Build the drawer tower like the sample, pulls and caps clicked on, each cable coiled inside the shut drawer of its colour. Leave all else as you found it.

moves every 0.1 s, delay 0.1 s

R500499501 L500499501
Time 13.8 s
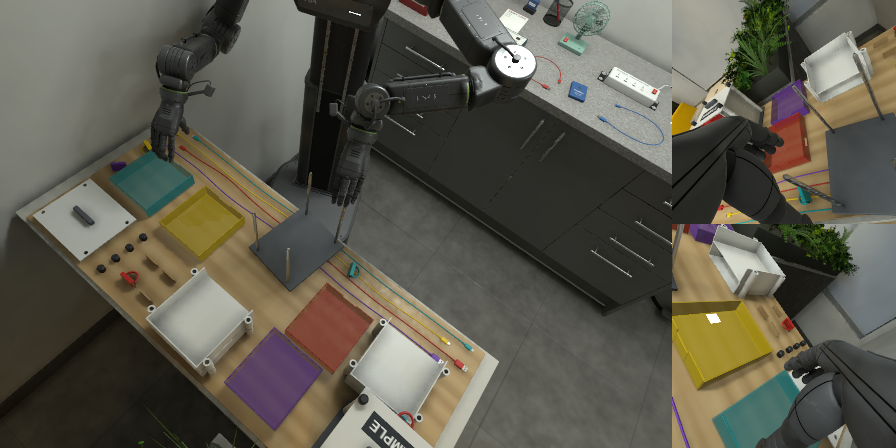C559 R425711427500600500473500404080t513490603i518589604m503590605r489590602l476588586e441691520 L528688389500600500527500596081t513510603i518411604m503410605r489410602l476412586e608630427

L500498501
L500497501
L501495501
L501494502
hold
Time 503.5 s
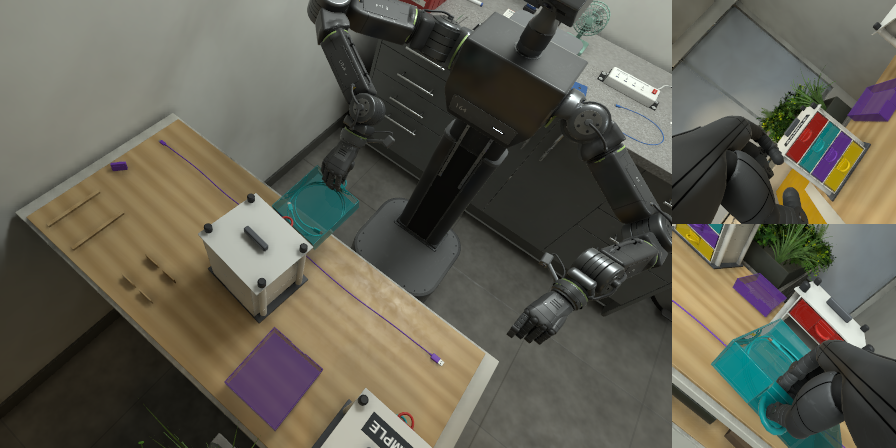C559 R529708403502600493441496419003t514531604i519548606m504547605r490546602l476544592e515643493 L614688305466586462575549544016t514481590i514441592m506464562r492466555l482468550e711680364

hold
R500498500
hold
hold
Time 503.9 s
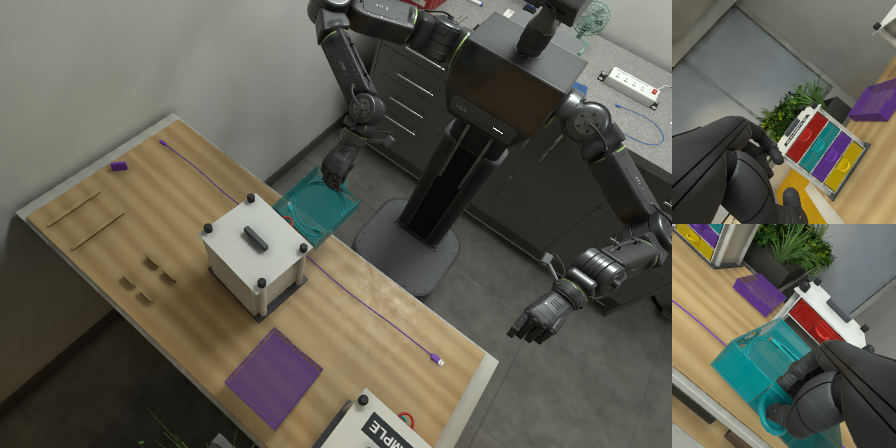C559 R529708403502600493441496419003t513531604i519548606m504547605r490546602l476544592e515643493 L614688305466586462575549544016t514480590i514441592m506464562r492466555l482468550e711680364

R501499501
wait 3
R500499501
R500499500501501501500
R499499499502503501500
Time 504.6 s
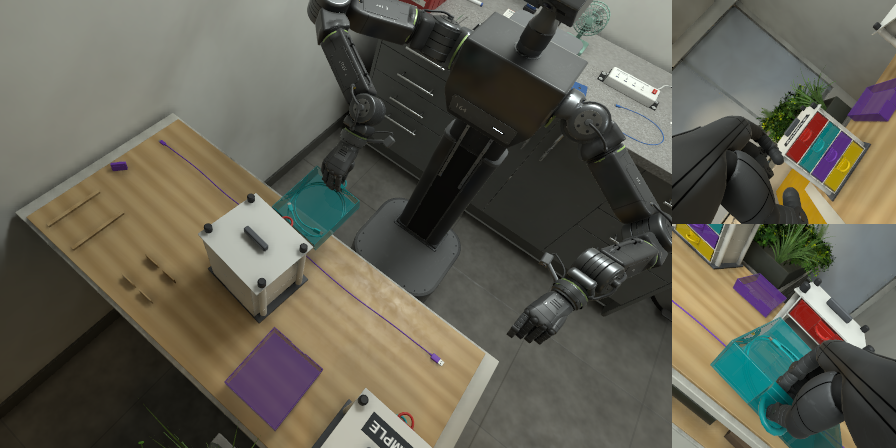C559 R529708402502600494441496419003t513531604i519548606m504547605r490546602l476544592e515643492 L614688305466586462575549544016t514481590i514441592m506464562r492466555l482468550e711680364

R498499497502504501500i497474485m499493496r501493497
R496499495502505501500
R495499494502504500500
R493499493501503500500
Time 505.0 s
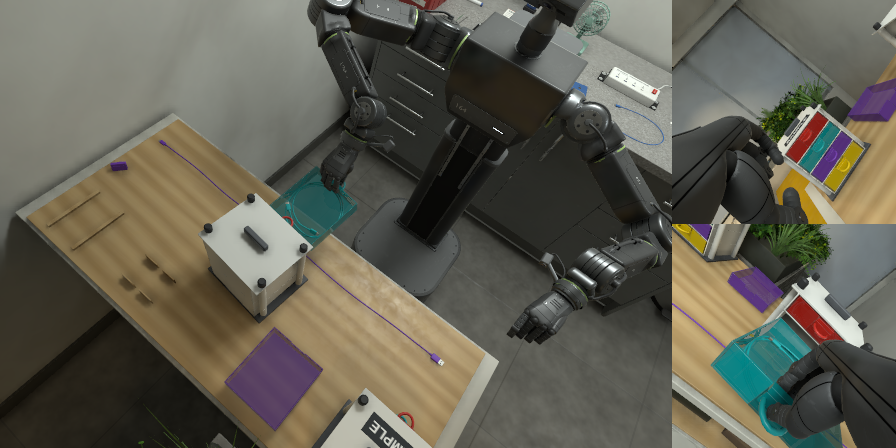C559 R528708401500600497437498422003t513531604i518548606m503547605r490546602l476544592e515642489 L614688305466586462575549544016t514480590i514441592m506464562r492466555l482468550e711680364

R492499493
R492499493500501501500
R493499494
R496499496
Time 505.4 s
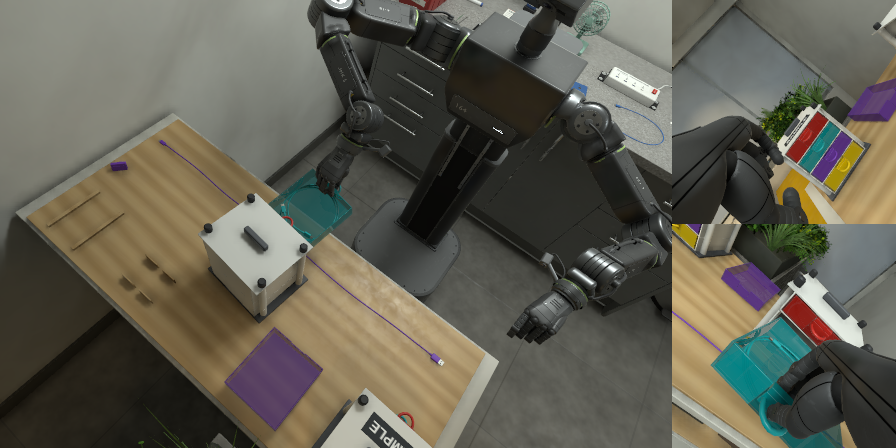C559 R525708398500600498436499423003t513531604i518548606m503547605r490546602l476544592e516642486 L614688305466586462575549544016t514480590i514441592m506464562r492466555l482468550e711680364

R498498498
R499498500
hold
hold
hold
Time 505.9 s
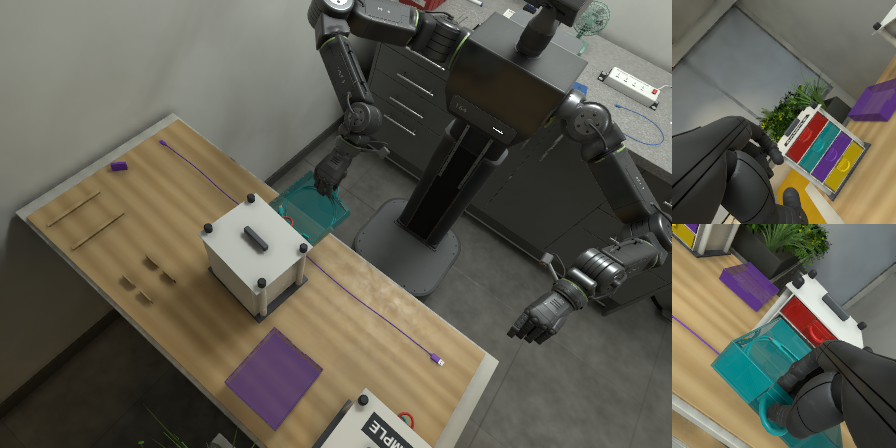C559 R524708397500600498436499423003t513531604i518548606m503547605r490546602l476544592e516642485 L614688305466586462575549544016t514481590i514441592m506464562r492466555l482468550e711680364

R501499500
hold
R502498499499499500500
R502498499499498500500
R501498499499496500500
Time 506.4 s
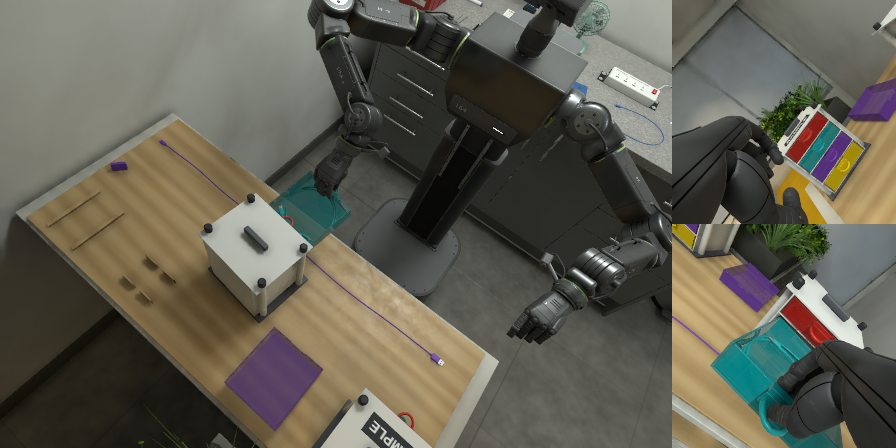C559 R525708396501600497436498423003t513531604i518548606m503547605r490546602l476544592e516642485 L614688305466586462575549544016t514481590i514441592m506464562r492466555l482468550e711680364

R499498500499496501500t499528485m501494497
R497498502498495502500
R495498503497494502500
R495500503496495503500
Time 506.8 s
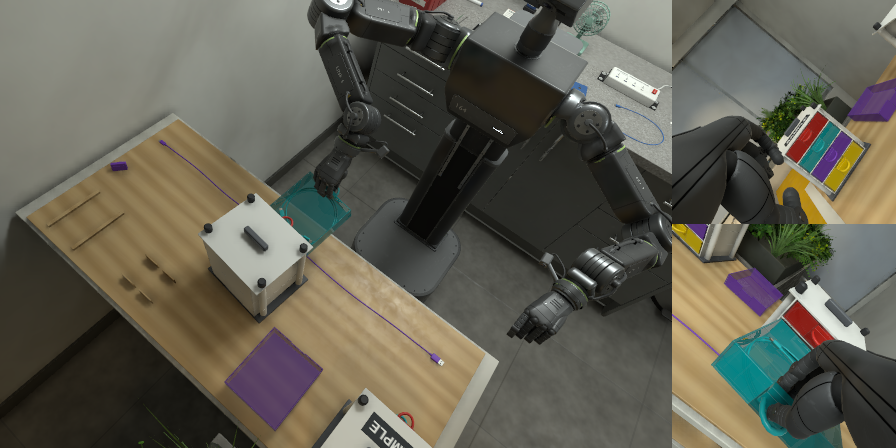C559 R524707396500600496440497420004t513531603i518548606m503547605r490546602l476544592e515642487 L614688305466586462575549544016t514480590i514441592m506464562r492466555l482468550e711680364

R496502503495496504500
R498505503494497506500
R499507502493498506500e499507503
R499510501493500507500
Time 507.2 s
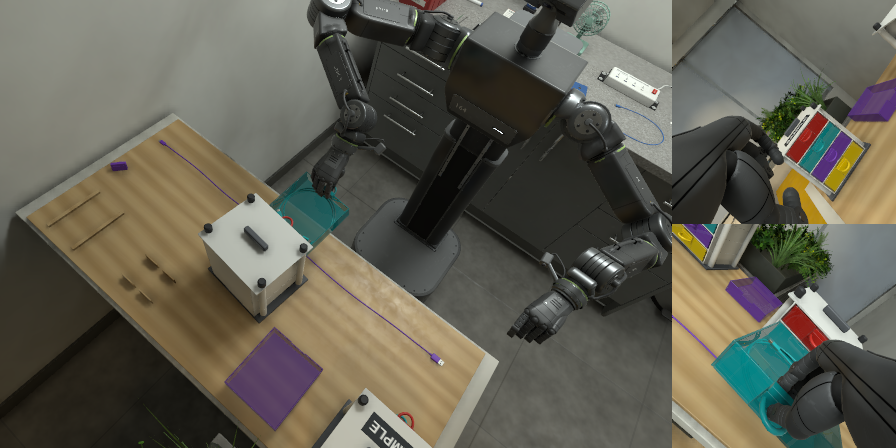C559 R523708397495599491445489417004t513531603i518547606m503547605r490545602l476544592e515645490 L614688305466586462575549544016t514480590i514441592m506464562r492466555l482468550e711680364

R498512499493501506500
R496512497494501506500
R493511495494501505500t499531485m501496498
R491510494495501504500t499533484m501498499r500496498
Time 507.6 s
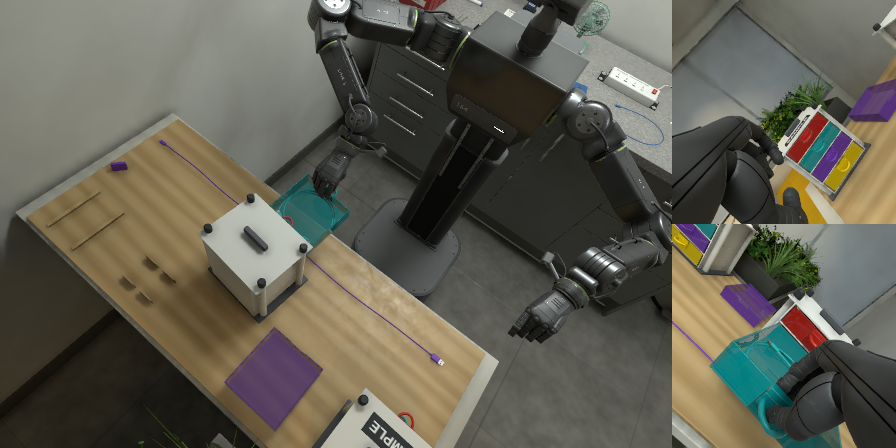C559 R523712397488598484445480419004t513528604i518545605m503545604r490543602l476544592e514648489 L614687305466586462575550544016t514481590i514441592m506464562r492466555l482468550e711680364

R489509493496501503500t505537480i499482491m501494497
R488507492
R489506492
hold
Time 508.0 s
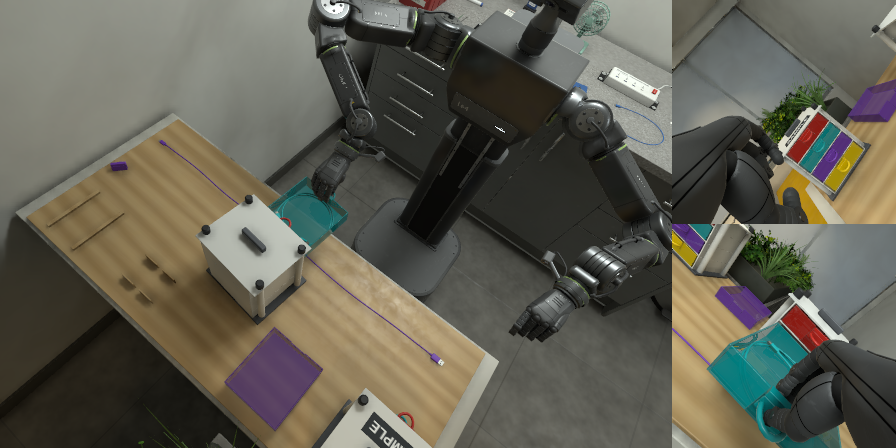C559 R522714396486597480445476420004t514526604i517544605m504543604r490542601l476544592e514650489 L615687306466586462575550544016t514481590i514441592m506464562r492466555l482468550e711680364

hold
hold
R494501496499501501500
hold
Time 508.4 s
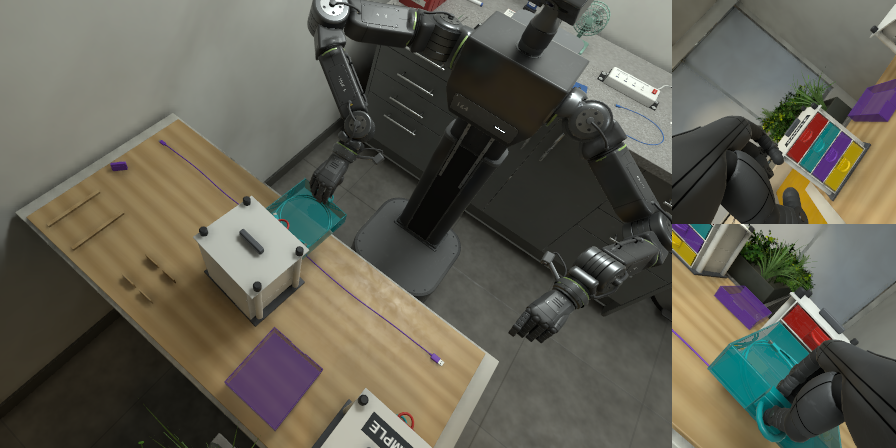C559 R521715395486597480445476420004t514526604i516543605m505543604r490542601l476544592e514650488 L615687305466586462575550544016t514480590i514441592m506464562r492466555l482468550e711680364

hold
R495501498
R496501499
R498501501
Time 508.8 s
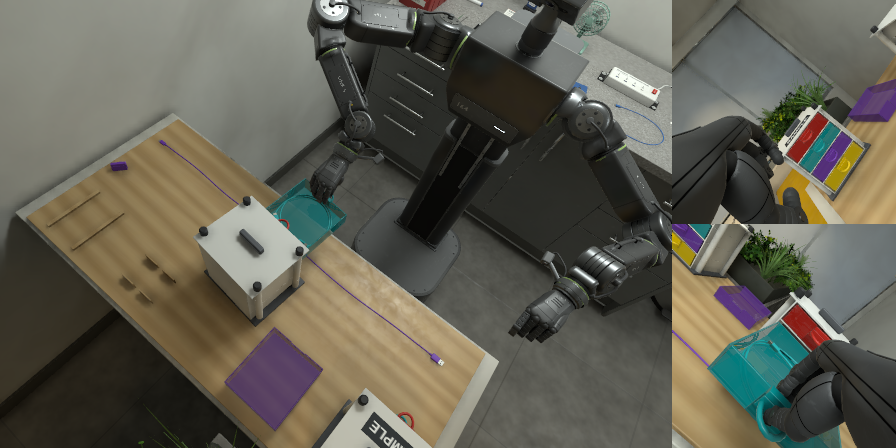C559 R521715395486597480445475420004t514527604i516544605m505543604r490542601l476544592e514650488 L614687305466586462575550544016t514480590i514441592m506464562r492466555l482468550e711680364

R500501503
R502501505
R504500506i500481490m499494496
R505499506t504535481i500479488m499492495r501495498
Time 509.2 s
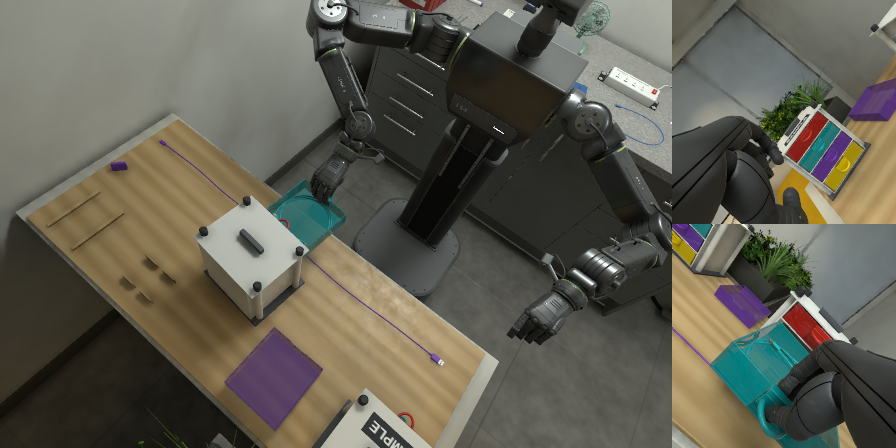C559 R522715396485597480445475420004t514529604i516546606m505546605r489544602l476544592e514651489 L614688305466586462575549544016t514480590i514441592m506464562r492466555l482468550e711680364

R504498506t503533482r501493497
hold
hold
Rt502532483i499476487m502491495
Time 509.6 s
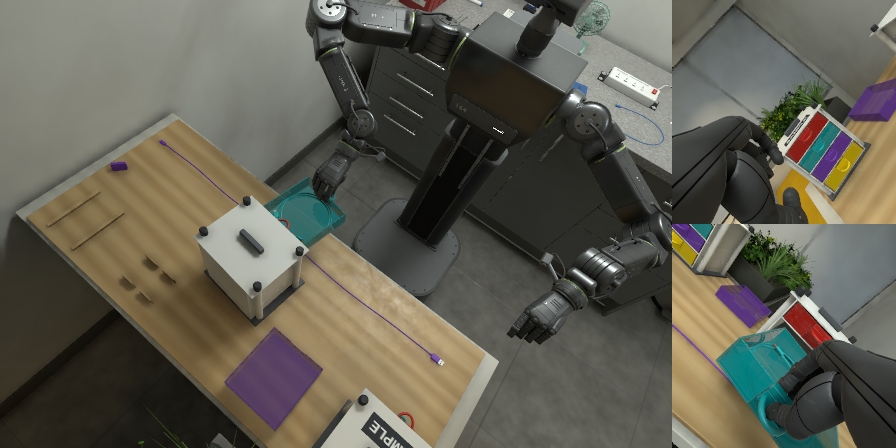C559 R523715398485597480445475421003t515531603i517548606m502546604r489543602l476544592e514651491 L614688305466586462575549544016t514480590i514441592m506464562r492466555l482468550e711680364

hold
hold
R501499501
hold
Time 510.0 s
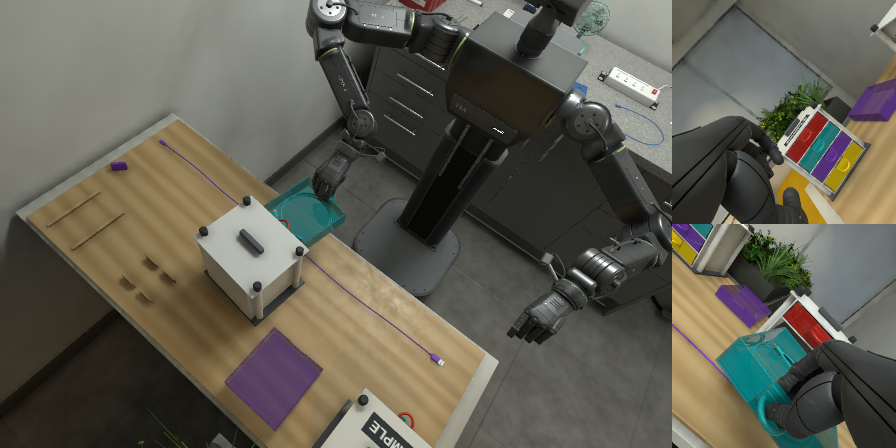C559 R523715398485597480445475421003t515530604i517548606m504546604r489543602l476544592e514651491 L614688305466586462575549544016t514481590i514441592m506464562r492466555l482468550e711680364

R501498502
R502497502501500501500
R503494503502499500500
R504492504504499499500
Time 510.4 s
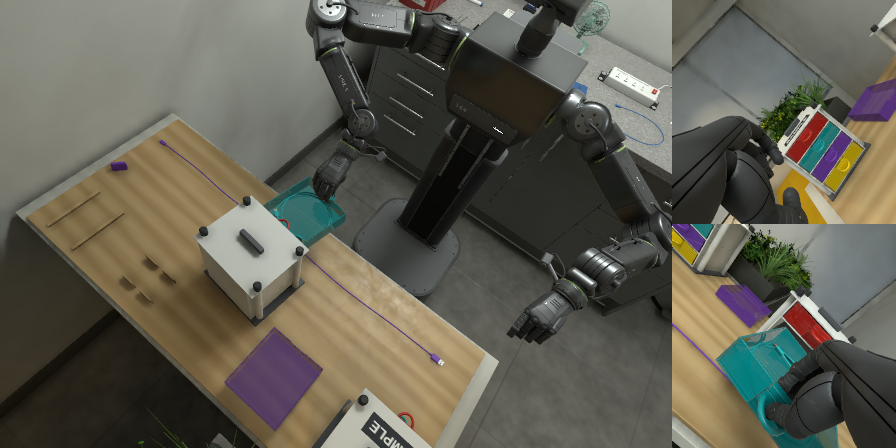C559 R523715398485597481445476420003t515530604i517548606m504546604r489543602l476544592e514651491 L614688305466586462575549544016t514481590i514441592m506464562r492466555l482468550e711680364

R504489504505499498500
R504488503506498497500t501531483i499475486r502494497e502485497
R503486502506498496500
R502486501506498495500
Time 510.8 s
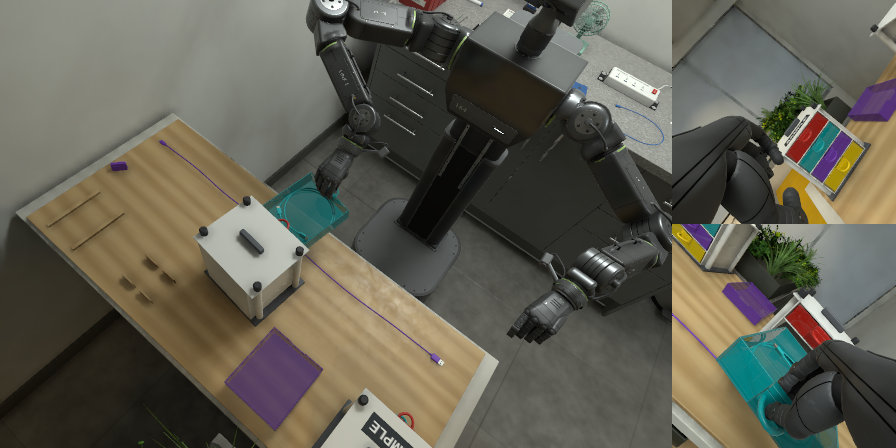C559 R525711399489599488446484418003t515530604i517548606m504546604r490543602l476544592e514646490 L614688305466586462575549544016t514480590i514441592m506464562r492466555l482468550e711680364

R501487500505499496500
R501489500504499496500
R501491500
R501494500501500498500t500531484r500495497
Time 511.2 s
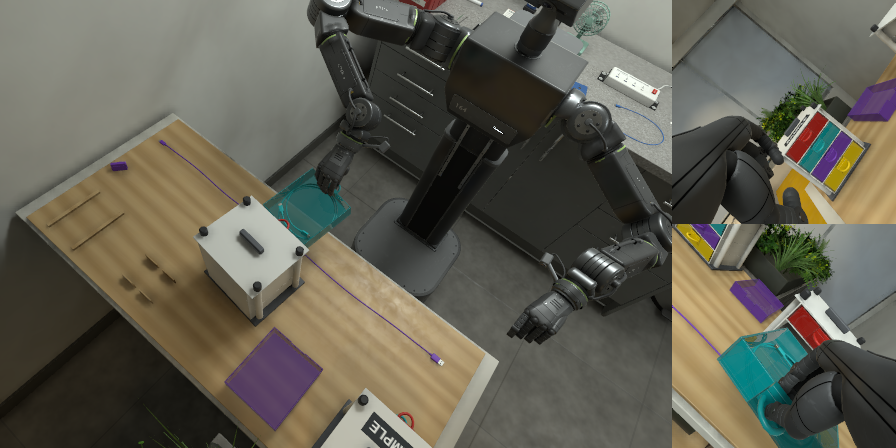C559 R525708399494600493446491416003t515530604i517548606m504546604r490543602l476544592e515643490 L614688305466586462575549544016t514480590i514441592m506464562r492466555l482468550e711680364

hold
hold
hold
R500499501
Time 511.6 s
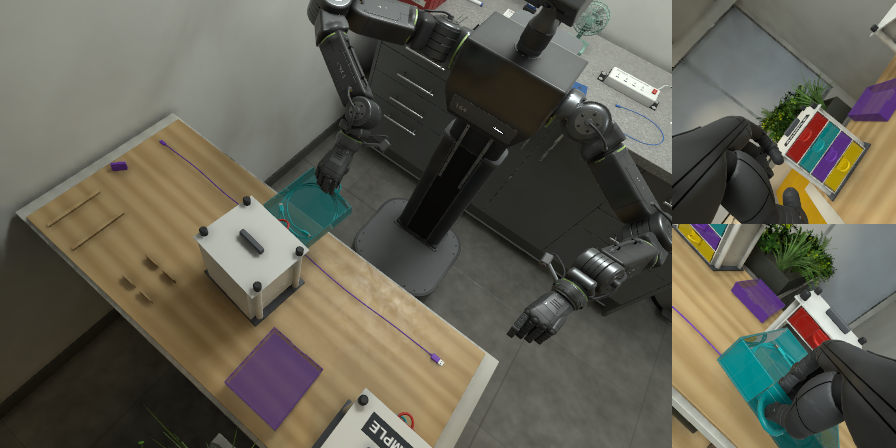C559 R525707399495600494446492416003t515530604i517547606m504546604r490543601l476544592e515642490 L614688305466586462575549544016t514480590i514441592m506464562r492466555l482468550e711680364

R499499500500499500500
R499498498
R498498497500499499500
R497497495
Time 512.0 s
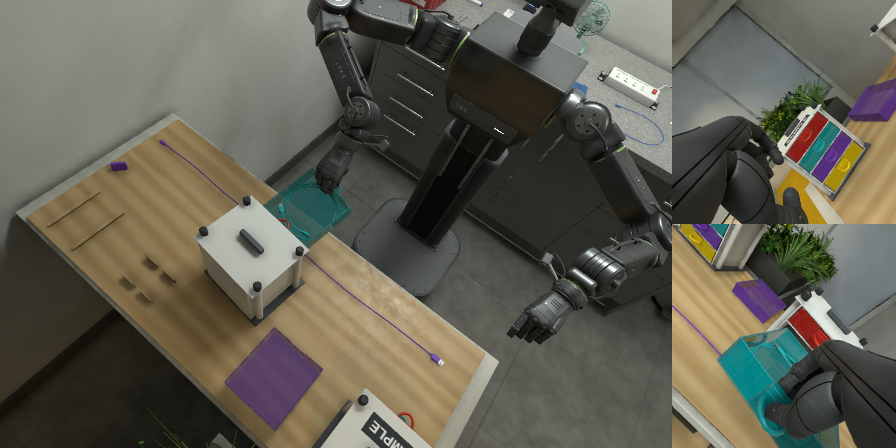C559 R525707398496600494447493416003t515530604i517547606m504546604r490543601l476544592e515642490 L614688305466586462575549544016t514480590i514441592m506464562r492466555l482468550e711680364

R496498495500499499500
R497498495500498500500
R497499496t499530484m500490494
R498499497499498501500
